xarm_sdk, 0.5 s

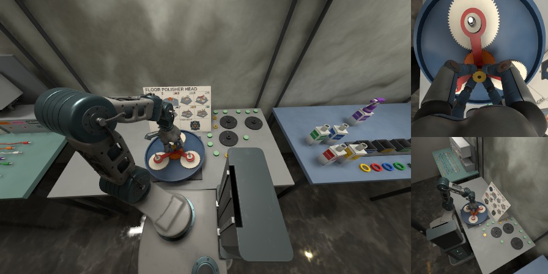R 116 -335 118, 0 0 -100, -32 -95 -1, 22, tips 0 -20 157, 20 0 158, 0 21 157, -21 0 156. Base. Head -90 52. Camera -60 88 743, 0 -62 -79, -100 0 0
arm.set_servo_cartesian([115.9, -334.6, 117.6, -179.7, -0.1, -18.5])
arm.set_gripper_position(118)
arm.move_thumb(0.0, -20.4, 156.9)
arm.move_index(20.1, 0.0, 157.6)
arm.move_middle(0.0, 20.8, 157.1)
arm.move_ring(-21.2, 0.0, 156.5)
base.move(0.0, 0.0, 0.0)
head.move(-89.9, 51.9)

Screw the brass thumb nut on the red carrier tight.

arm.set_servo_cartesian([115.8, -334.9, 118.4, -179.7, -0.1, -87.5])
arm.set_gripper_position(41)
arm.move_thumb(0.0, 3.6, 143.0)
arm.move_index(-16.7, 0.0, 133.6)
arm.move_middle(0.0, -13.9, 133.3)
arm.move_ring(11.7, 0.0, 134.6)
head.move(-89.8, 51.9)
